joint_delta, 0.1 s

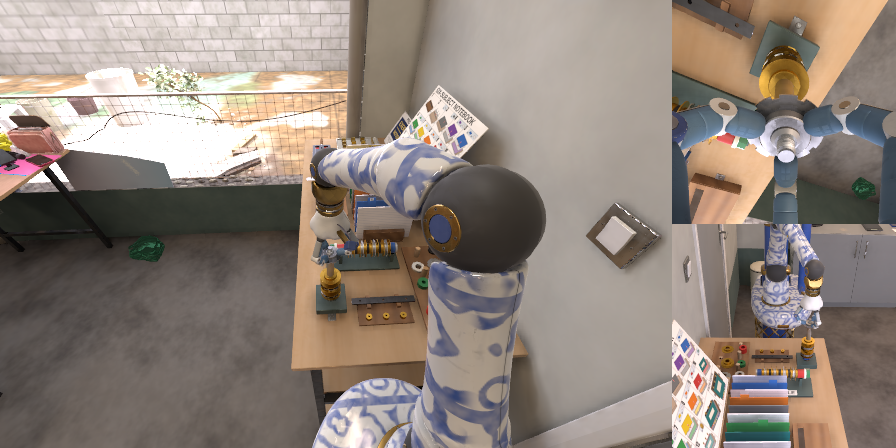R joints 2 18 25 100 -8 64 -61, 475 138 214, 0 1 -100, 8 100 1, 30, tips 0 -23 131, 21 11 132, -18 12 132. Torso joints 505. Base. Camera 22 147 735, 74 -4 -68, -5 -100 0

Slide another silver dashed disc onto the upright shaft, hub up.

R504508496490497501493486t500501500i499499500m501499500 B500500500
